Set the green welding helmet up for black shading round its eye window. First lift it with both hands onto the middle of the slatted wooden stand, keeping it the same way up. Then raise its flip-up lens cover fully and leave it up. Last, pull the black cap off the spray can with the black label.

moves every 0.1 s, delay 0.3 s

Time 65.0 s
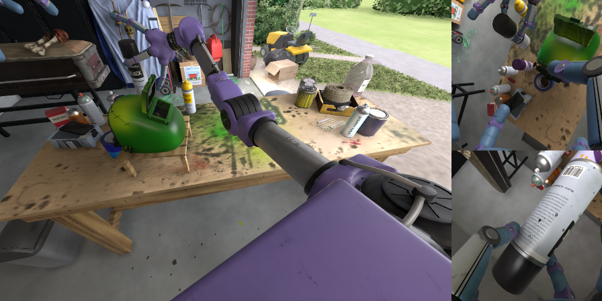C546 R405558443406534510489497401060t500472686i640500661m502552688r359500660 L384513381516582555596500473092t500556679i646500657m500444679r357500660

R492471454498485499500
R490482450497484500500
R487492450497486500500
R483495454
R480496458499496500500
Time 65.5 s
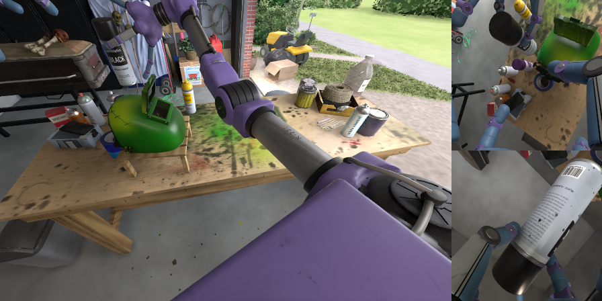C546 R401540422407536488512497401060t500472686i640500661m502552688r359500660 L384513381516582555596500473092t500556679i646500657m500444679r357500660

R480497461
R482497465
R484498469
R487498475
R490499481
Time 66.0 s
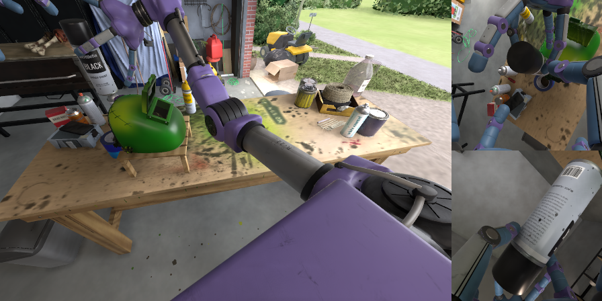C546 R393538399409536479521495402060t500472686i640500661m502552688r359500660 L384513381516582555596500473092t500556679i646500657m500444679r357500660

R494499487
hold
hold
hold
hold
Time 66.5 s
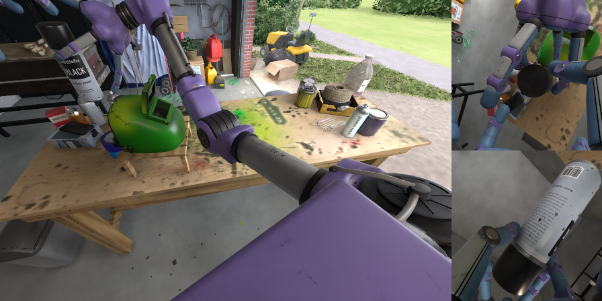C546 R387537389409536478522495403060t500472686i640500661m502552688r359500660 L384513381516582555596500473092t500556679i646500657m500444679r357500660

L502504501499497501500
L504509503498495503500
L506514505497493504500
L506516505497492504500
L504518504498494502500
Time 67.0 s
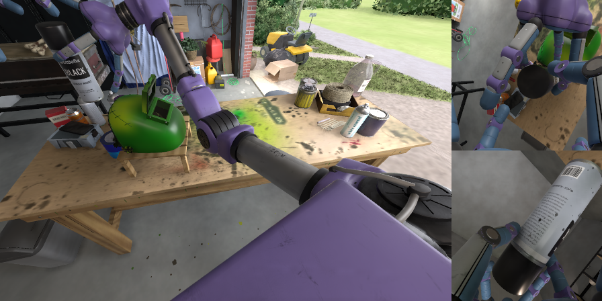C546 R387538389409536478522495403060t500472686i640500661m502552688r359500660 L384514382513583555597501475092t500556679i646500657m500444679r357500660

L502516503
L500513502
L500509501
L500505500
hold
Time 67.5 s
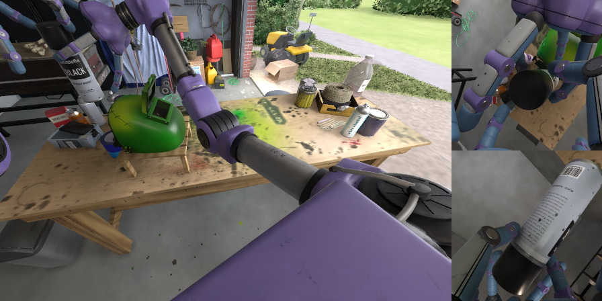C546 R387538389409536478522495403060t500472686i640500661m502552688r359500660 L386523384505585553599504484092t500556679i646500657m500444679r357500660

hold
hold
Lt500488500m500512500r497500498
hold
Lt500488500m500513500
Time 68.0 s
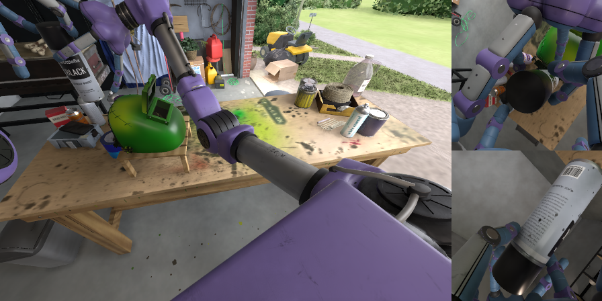C546 R387537389409536478522495403060t500472686i640500661m502552688r359500660 L386524384505585553599504484092t500556679i646500657m500444679r357500660

Lt500488500m500513500
Lt500501500m500513500
Lt500499499m500502499
Lt500487494i498500502m500517492r503500503
Lt500472488i494500505m499530484r507500506
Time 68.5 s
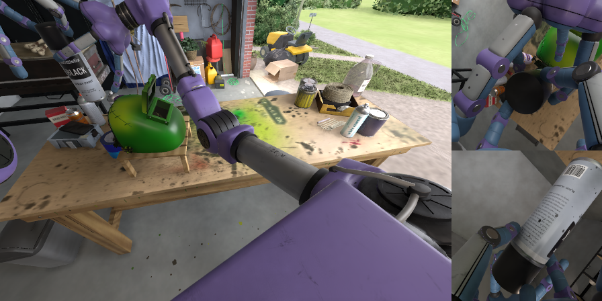C546 R387538389409536478522495403060t500472686i640500661m502552688r359500660 L386524384505585553599504484063t500541680i646500657m500459680r354500658

Lt500466483i491500508m499542475r508500506
Lt500468484i492500507r508500506
Li492500506r508500506
L500499500i492500506m500543475r508500505
L500497500i494500504r508500505
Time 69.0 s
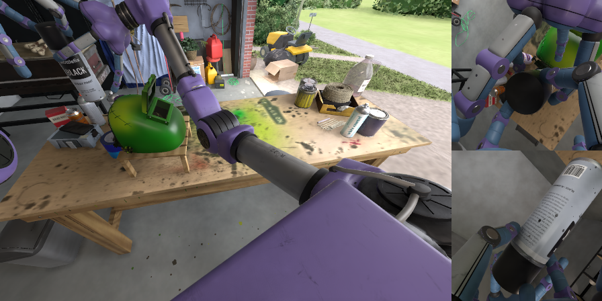C546 R387537389409536478522495403060t500472686i640500661m502552688r359500660 L386524384505585553599504484060t500540678i640500663m500461679r362500663

L500494499r508500505
L501491499r508500505
L501489499i502500499r509500505
L501487499r509500504
L501485499r507500503
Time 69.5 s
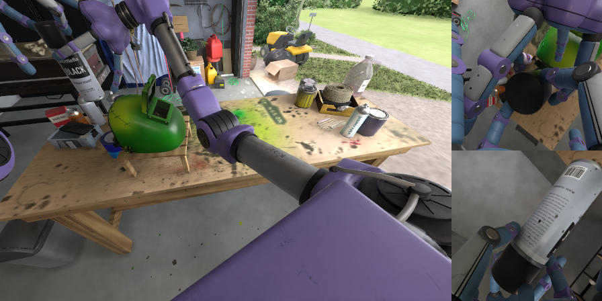C546 R387537389409535478522495403060t500472686i640500661m501552688r359500660 L386524384505585552599504484059t500540678i626500673m500461679r373500671

L501484498
L500483496
L497483493
L495488491
L496493492
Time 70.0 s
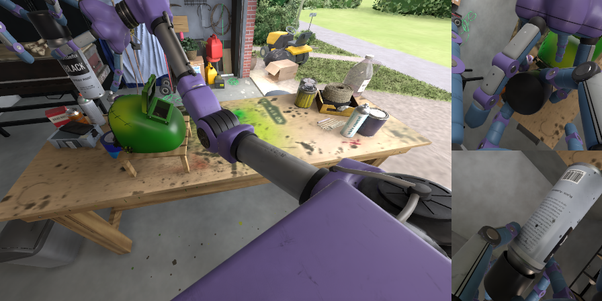C546 R387538389409536477522495403059t500473686i640500661m501552688r359500660 L386517384505585553599504484059t500540678i628500672m500461679r383500676

hold
R500499500
hold
hold
R501499502 L500499499
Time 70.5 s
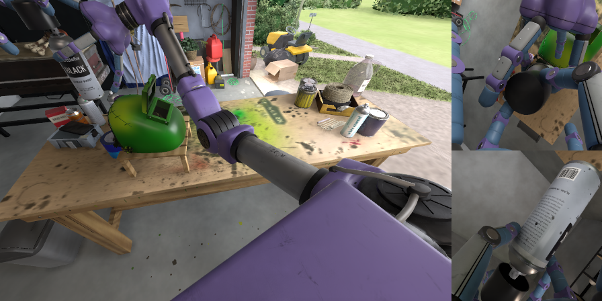C546 R387538389409536478522495403059t500473686i640500661m502552688r359500660 L384513381505585553599504484059t500540678i628500672m500461679r384500676

R502499504 L500498499
R504499506 L499497498
R506499509 L499497498
R508499515 L498496497
R511499520 L498496496
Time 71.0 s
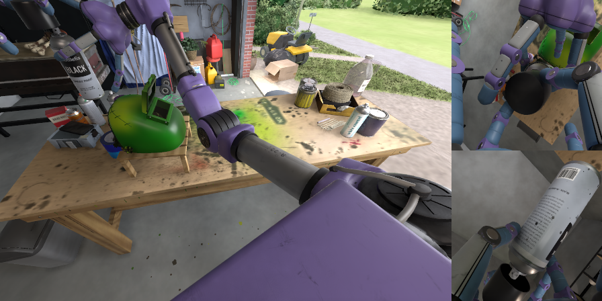C546 R388538390409536478522495403059t500473686i640500661m502552688r359500660 L385513380505585553599504484059t500540678i628500672m500461679r384500676

R515499527 L497497495
R518499533 L497498494
R520499537 L497499493
R519499538500501501500 L495501493
R513501536501505501500 L490509495499501501500
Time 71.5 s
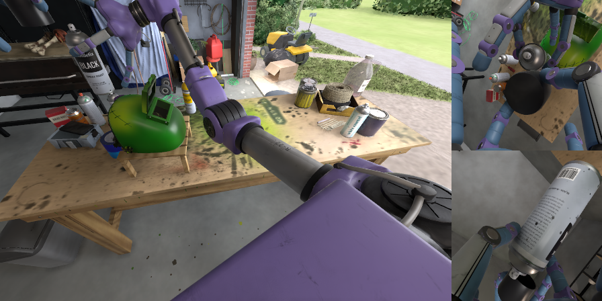C546 R393538400409536477522495403059t500473686i640500661m501552688r359500660 L383511378505585553599504484059t500540678i628500672m500461679r384500676

R505505534501509502500 L483520497497501501500
R502513538501514501500 L474532496496501500500
R504521545500516499500 L467540495496501500500
R507530545499517497500 L465545494496502500500
R508537541497516496500 L466545493496502500500
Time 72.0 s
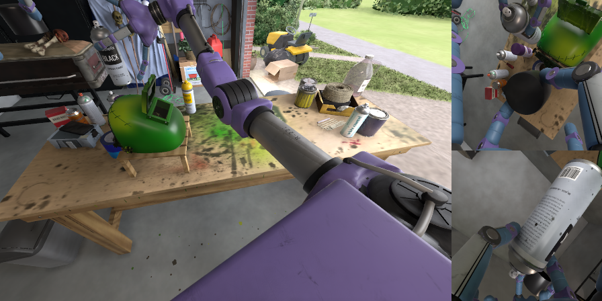C546 R399539419407534484515496401059t500473686i640500661m502552688r359500660 L378516376505586551598505483059t500540678i628500672m500461679r384500676

R508543535496515495500 L467545490496501499500
R507546532496514495500 L467545488496500499500
R507549530496514496500 L468546487496500499500m501543475r501500501
R507550528497514497500 L469546486497500498500
R507551527497515498500 L470546484497499497500
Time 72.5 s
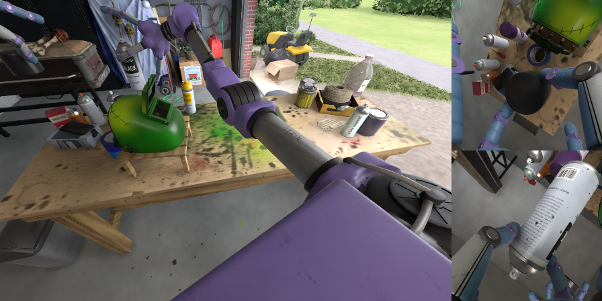C546 R403557441409540507489492401059t500473686i640500661m502552688r359500660 L360539371507589545598502480059t500540678i628500672m500461679r384500676

R507551526498515499500 L471546483497498496500
R508551525500515500500 L472546482498497495500
R509551525502515500500 L472546480498496494500
R510551525503516501500 L472545478499495493500
R511550523504515501500 L473545478500493492500
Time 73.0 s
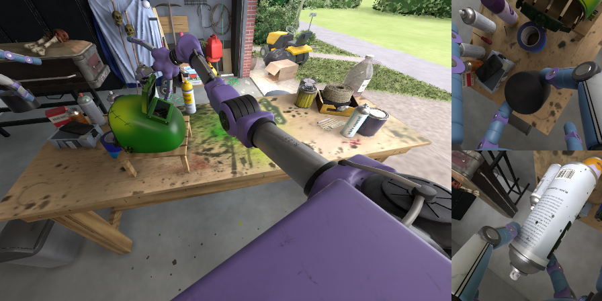C546 R407584456414544526465487407059t500473686i640500661m502552688r359500660 L345564363511591540598496482059t500540678i628500672m502461679r384500677

R508548515503511501500 L473545478501490492500
R503543506 L472546478502488493500t500470485m498543474
R500535500 L471546478503488495500
R500528499 L472546480503488497500
R500520500 L473546482503488501500
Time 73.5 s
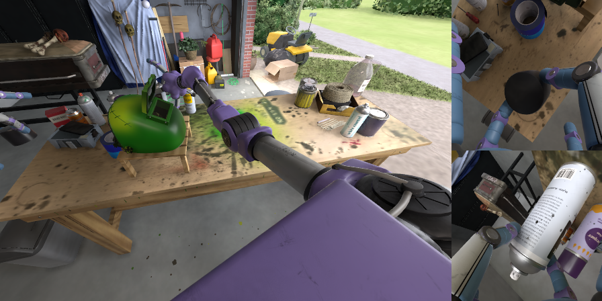C546 R412609467422542546446490417059t500473686i640500661m502552688r359500660 L331587352517589542598483495059t500540678i628500672m502461679r385500677

R500514500 L473546482503489504500
R500508500 L473546481502491508500
R500505500 L473545480501492512500
L477545480500495514500
L481545482500497514500
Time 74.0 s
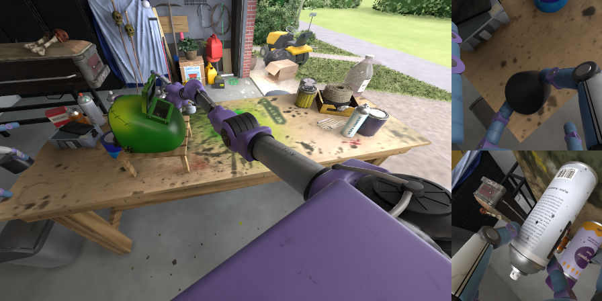C546 R412622467422541547445491417059t500473686i640500661m502552688r359500660 L316611342508587549597483514059t500540678i628500672m500461679r385500677

L488545489500498509500
L496543496
L500536500500500501500
L501528500
L501520500
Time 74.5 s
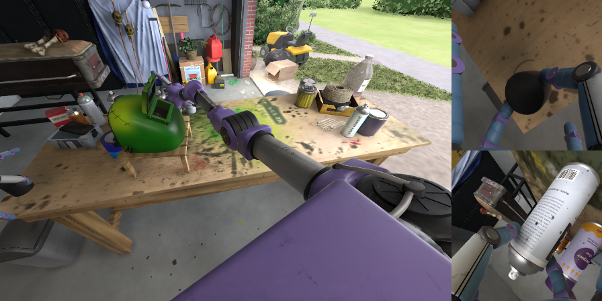C546 R412622468422541547445491417059t500473686i640500661m500552688r359500660 L305635334488586549598501521059t500540678i628500672m500461679r385500677

L501514500
L500509500
L500506500
hold
hold
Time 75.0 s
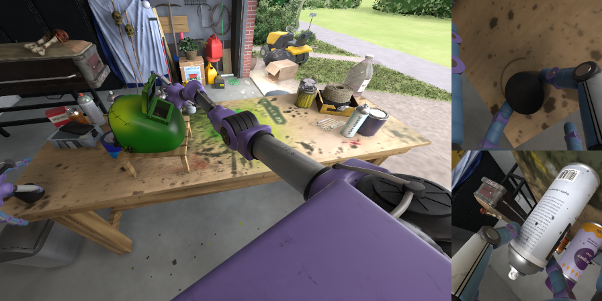C546 R412622468422541547445491417059t500473686i640500661m500552688r359500660 L305647334488586549598502521059t500540678i628500672m500461679r385500677

hold
Rt500490499m500517501
Rm500508498
Rt500490499
R499500500t500490498m500507498
Rt500490498m500507498
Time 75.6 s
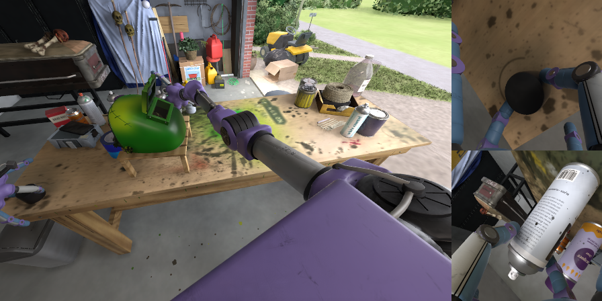C546 R412622467422541547445491417067t500469685i640500661m500556688r359500660 L305648334488586549598502521059t500540678i628500672m500461679r385500677

Rt500490497m500507498
Rt500490496m500507497
Rt500495496m500507497
Rt500499497m500507497
Rt500501499m500507497
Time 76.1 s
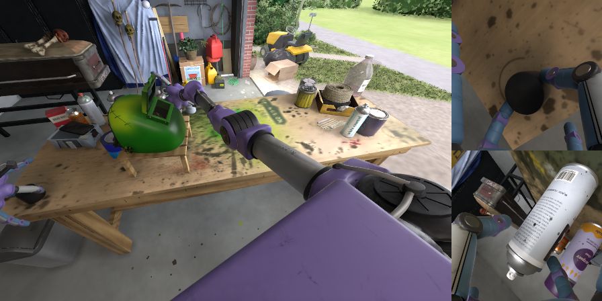C546 R412623467422542547445491417093t500453682i640500661m500566685r359500660 L305648334488586549598502521059t500540678i628500672m500461679r385500677

Rm500504497
hold
hold
R504497498m500500499 Lt500484494i501500500m499524490
R509494496 Lt500501500m500501500
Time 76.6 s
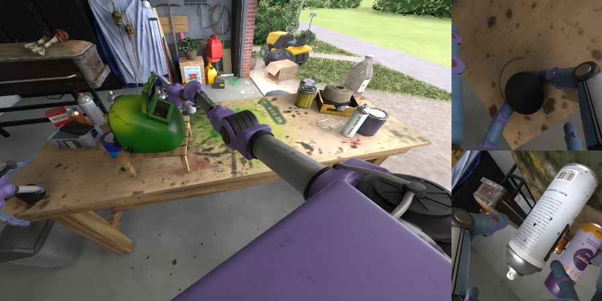C546 R412623467422542547445491417105t500450679i640500661m500575680r359500660 L305648334488586549598502521059t500540678i628500672m500461679r385500677

R515491492 Lt500502500m500498500
R518488490 L500501500t500504500i500500501m500496500
R520487489501499500500 Lt500510500i505500497m500489500r491500496
R520485490 Lt500521500i511500492m500479500r483500491
R521478491501497500500 Lt500515500i507500495m500484500r477500486
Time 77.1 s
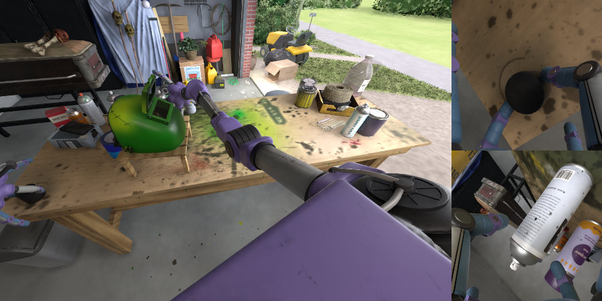C546 R416620465422542547445491417105t500450679i640500661m500575679r359500660 L306648334488586549598502521064t500542679i628500671m500459679r385500677

R524470493502495499500 Lt500507500i511500491r481500487
R526464496503494499500 Li509500492r487500490
R527462497502493498500 L500499500i509500493r493500494
R526460497502492498500 L500493500i508500493r496500496
R525460498503492498500 L500485500i505500496r497500497
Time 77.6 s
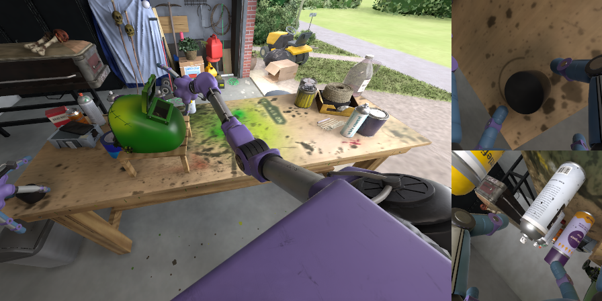C546 R428608460421542545448494415105t500450679i640500661m500575679r359500660 L305648334488586549598502521101t500560679i638500665m500440679r360500663

R521467498503493499500 L500476499i502500498
R516475499502495499500 L500468497
R508486499 L502458492i501500499
R503495500500498500500 L503453487i504500497
L503459486
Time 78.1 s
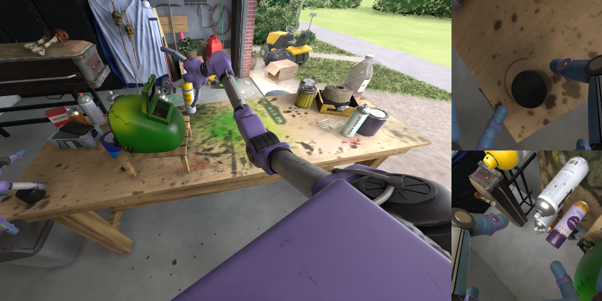C546 R440590459418542538458500409105t500450679i640500661m500575679r359500660 L306641334487586549598502521101t500560679i644500659m500440679r355500658

L502469489i502500498
L501483494
hold
hold
hold
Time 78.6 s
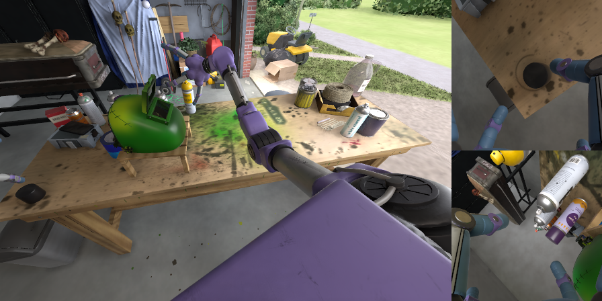C546 R442588459417542536460500408105t500450679i640500661m500575679r359500660 L307621328487586549598503521101t500560679i646500657m500440679r354500657

hold
hold
hold
hold
hold
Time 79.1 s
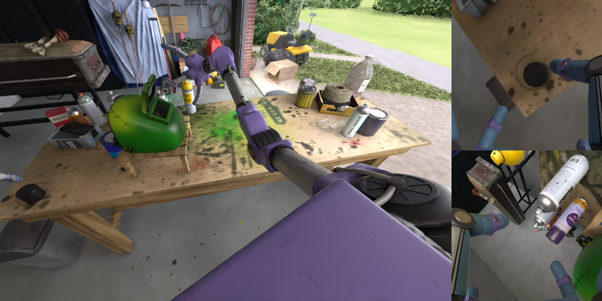C546 R442588459417542536460500408105t500450679i640500661m500575679r359500660 L307620328488586549598502521101t500560679i646500657m500440679r354500657

hold
hold
hold
hold
hold
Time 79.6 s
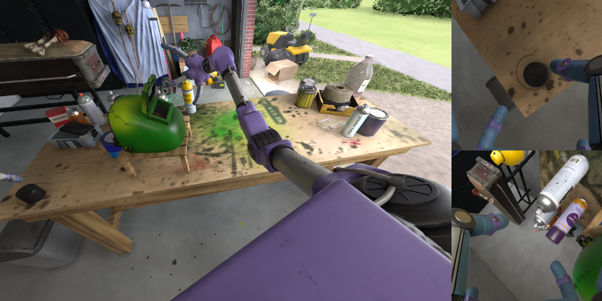C546 R442588459417542536460500408105t500450679i640500661m500575679r359500660 L307620328488586549598502521101t500560679i646500657m500440679r354500657

done
